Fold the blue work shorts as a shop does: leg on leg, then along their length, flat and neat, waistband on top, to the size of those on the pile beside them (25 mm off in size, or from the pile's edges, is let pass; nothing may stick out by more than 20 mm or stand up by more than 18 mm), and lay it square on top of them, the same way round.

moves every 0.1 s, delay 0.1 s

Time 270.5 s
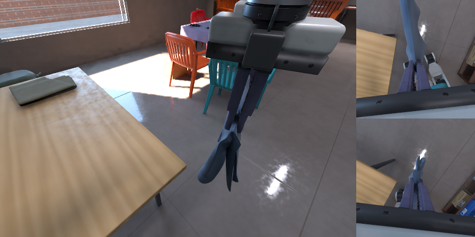C542 R546552347500600500591500458009e572496277 L526552302500600500591500459007e455475281 E511542

B515499452
R502499500 B518499443
L501500499 B521499436
L501500499 B522499431
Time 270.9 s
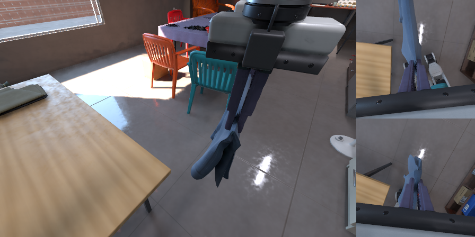C542 R546552346500600500591500458009e572496277 L526552302500600500591500459007e455475280 E511542

R501500500 B523498427
B523498426
B523499427
B522499431
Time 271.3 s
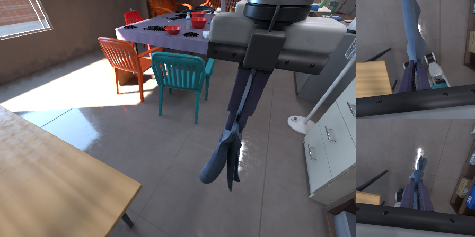C542 R547552346500600500591500459009e575495276 L526552302500600500591500459007e457475283 E511542

B520499437
B518499444
R500499500 B515499454
B511499465
